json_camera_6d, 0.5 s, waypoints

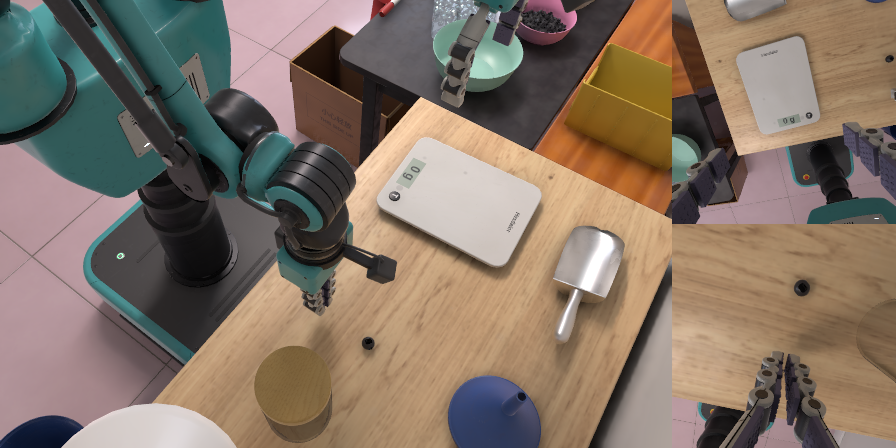R -22 101 720, 0 53 85, -56 70 -44, 4. L 170 -184 642, 0 53 85, -58 69 -43, 116. Camera 710, 0 -53 -85
{"right": {"position": [-0.022, 0.101, 0.720], "rotation": [0.827, 0.473, -0.302, -0.561, 0.702, -0.438], "gripper": 0.004}, "left": {"position": [0.170, -0.184, 0.642], "rotation": [0.812, 0.494, -0.310, -0.583, 0.689, -0.430], "gripper": 0.116}}

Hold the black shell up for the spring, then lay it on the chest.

{"right": {"position": [-0.025, 0.087, 0.696], "rotation": [0.886, 0.305, -0.350, -0.437, 0.801, -0.409], "gripper": 0.005}, "left": {"position": [0.154, -0.148, 0.635], "rotation": [0.876, 0.425, -0.228, -0.481, 0.734, -0.480], "gripper": 0.065}}
